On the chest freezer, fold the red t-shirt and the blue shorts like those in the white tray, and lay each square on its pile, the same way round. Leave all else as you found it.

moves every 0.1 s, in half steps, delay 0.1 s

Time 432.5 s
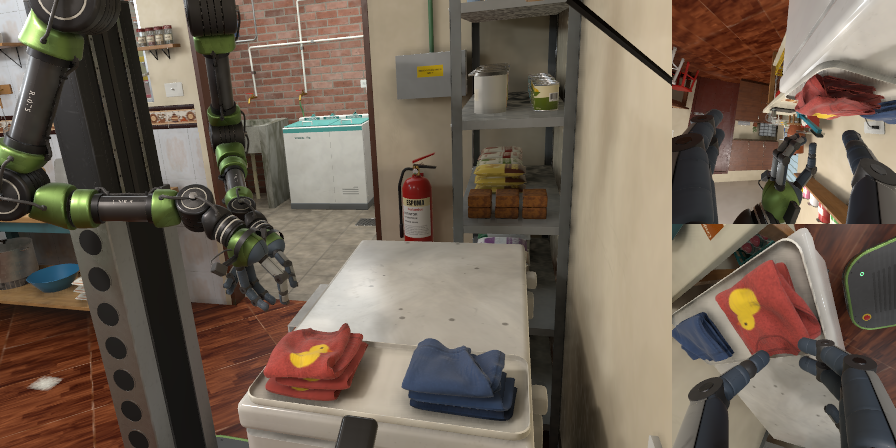C518 R460609485538592494424535555031t500475645i512523647m488524647e342545492 L448616520496547412600500496126t500575645i512426647m488426647e415548643

R476536506 L494536486
R476532504497498497500 L494538490
R481528503499498498500 L496534493
R485524502499498498500 L496530493
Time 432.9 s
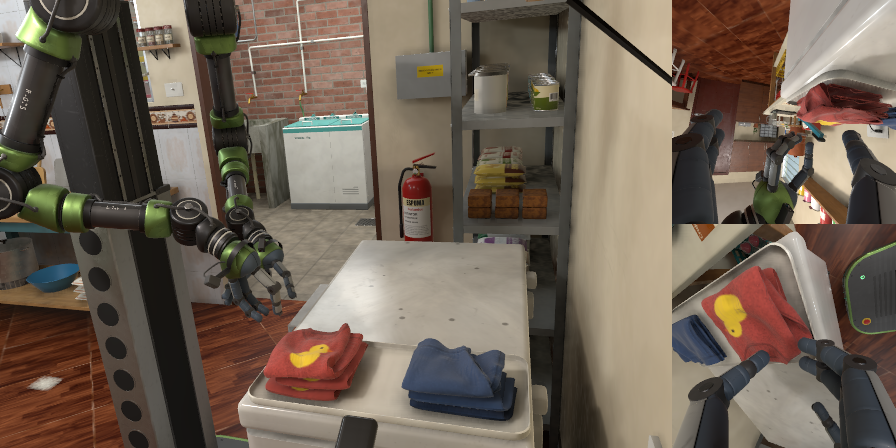C518 R456615486539592493424537553031t500475645i512523647m488524647e340543490 L447622517496547412600500495126t500575645i512426647m488426647e418550639

R489520503499498498500 L497524495
R491516504 L497518495
R491512502 L499514498
R494508500 L499508498
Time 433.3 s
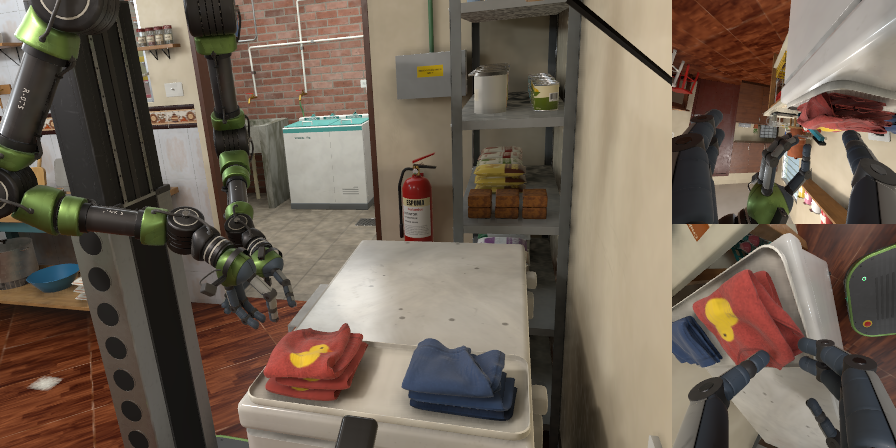C518 R454619486540591492424538552031t500475645i512523647m488524647e339543488 L447626516496547412600500495126t500575645i512426647m488426647e419551636

hold
hold
hold
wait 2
R502500501 L500500500
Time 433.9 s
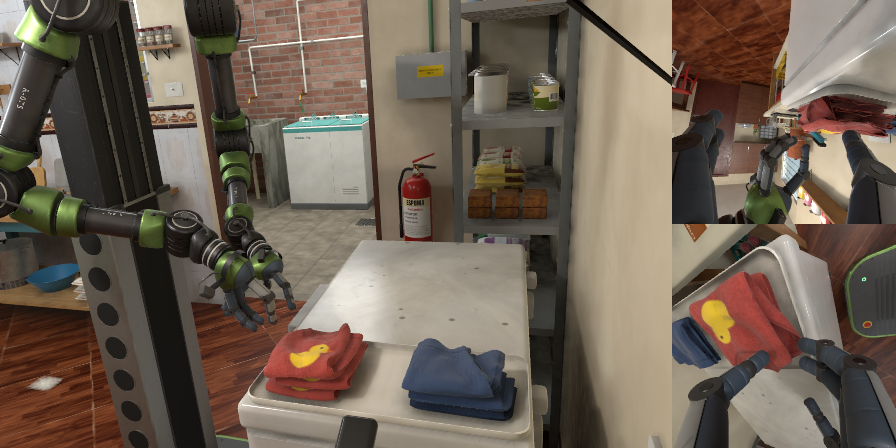C518 R454620486541591492424538552031t500475645i512523647m488524647e339542488 L447627516496547412600500495126t500575645i512426647m488426647e420551636

R502502501 L502502501
hold
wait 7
R504502501
R508504502498498499500
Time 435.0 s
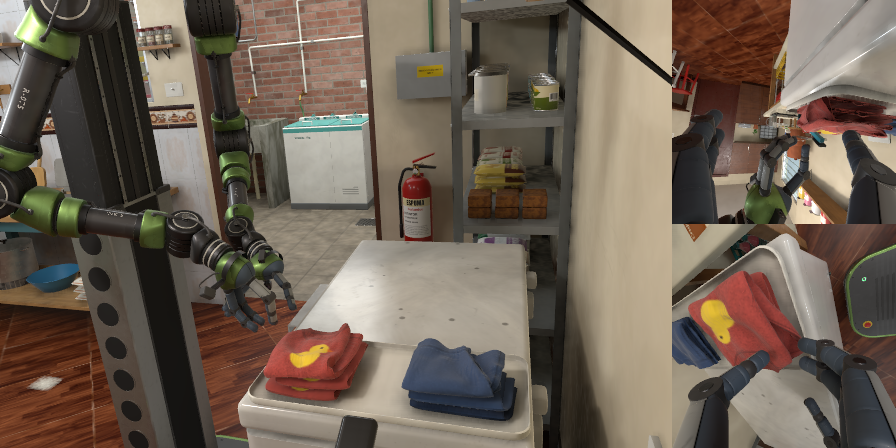C518 R454620486541591492424538552031t500475645i512523647m488524647e339543488 L447627516496547412600500495126t500575645i512426647m488426647e419551635

R514510502496496501500
R520514503494496500500
R524518503494496500500
R526520503492494500500
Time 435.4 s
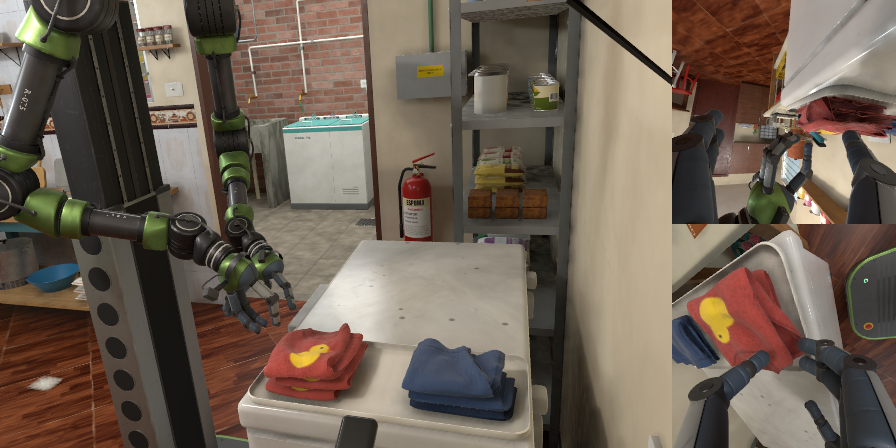C518 R456622486540591491423539550031t500475645i512523647m488524647e341544488 L447627516496547412600500495126t500575645i512426647m488426647e419551635

R524522503492494500500
R522522502492494500500
R518524501494494500500
R515524500496496501500
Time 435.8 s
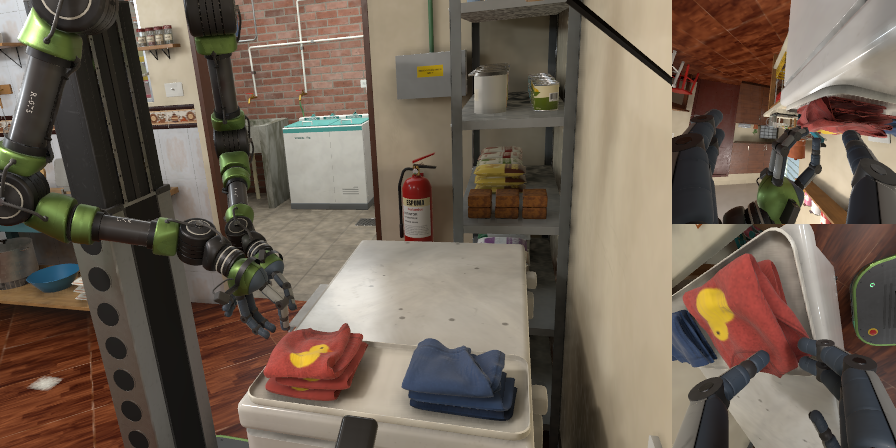C518 R460625487541591488421541546031t500475645i512523647m488524647e346546488 L447627516496547412600500495126t500575645i512426647m488426647e419551635

R511522499
R509522498
R509520498
R507518498
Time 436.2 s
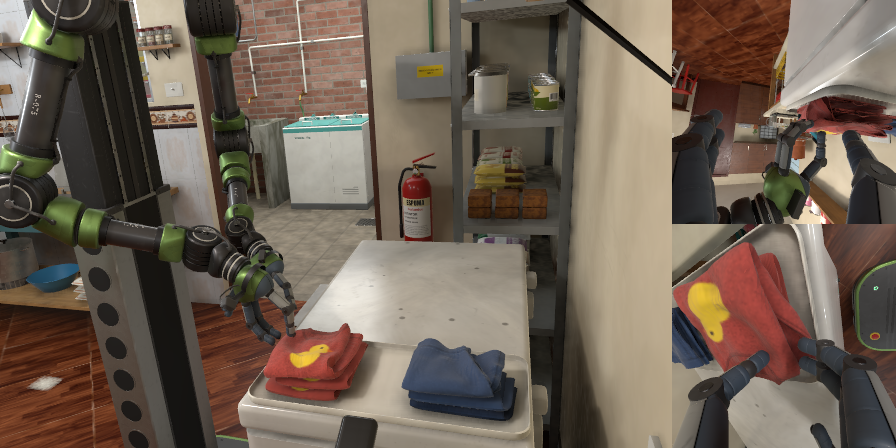C518 R462629486541590487421542544031t500475645i512523647m488524647e349548489 L447627516496547412600500495126t500575645i512426647m488426647e419551635

R507514498
R505510497
R504506499
R504504499
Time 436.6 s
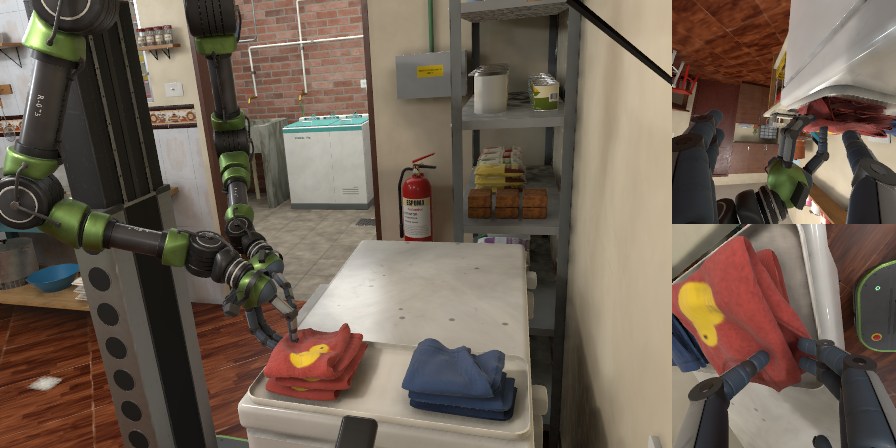C518 R463632486541591487421542544031t500475645i512523647m488524647e350549490 L447627516496547412600500495126t500575645i512426647m488426647e419551635

hold
hold
hold
hold
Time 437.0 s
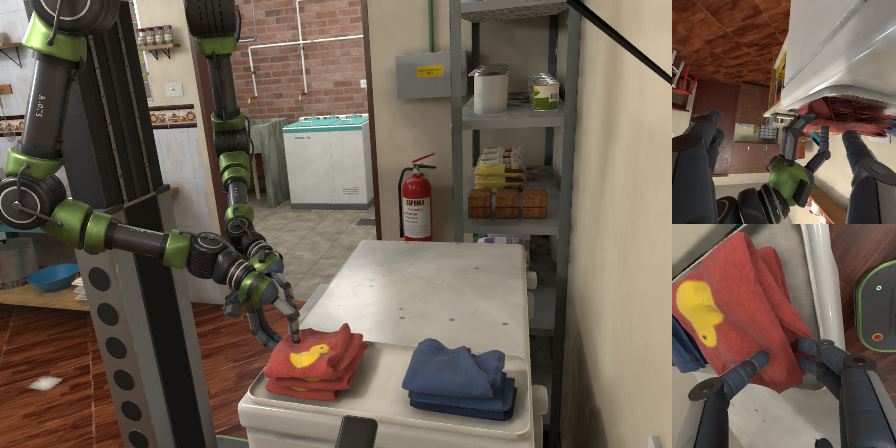C518 R464632486541590487421542544031t500475645i512523647m488524647e351549490 L447627516496547412600500495126t500575645i512426647m488426647e419551635

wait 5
R501498498t500505500i500495500m500495500
R502496499
R505496497t500505500i500495500m500495500
R505496497t500505500i500494500m500495500
R507496498t500505500i500495500m500495500
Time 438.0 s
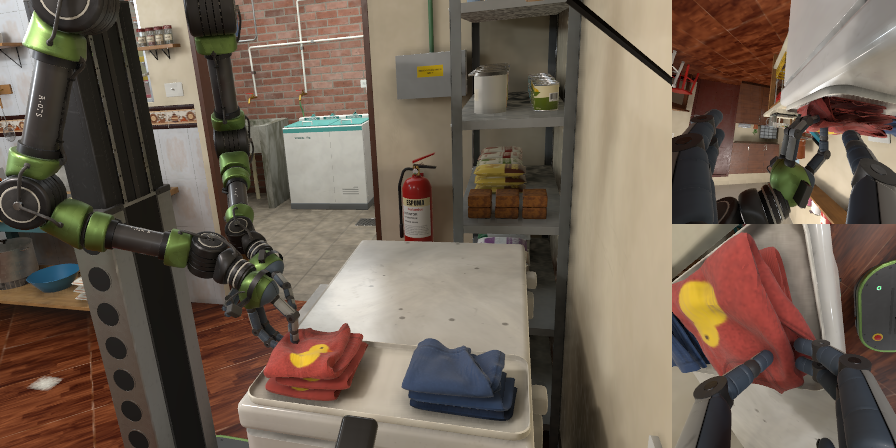C518 R464632485541591487420542544022t500480645i512519647m488519647e351549491 L447627516496547412600500495126t500575645i512426647m488426647e419551635

R505496497t500505500i500494500m500495500
R507496498t500505500i500494500m500495500
R505494495t500505500i500494500m500495500
R507492498t500505500i500494500m500494500
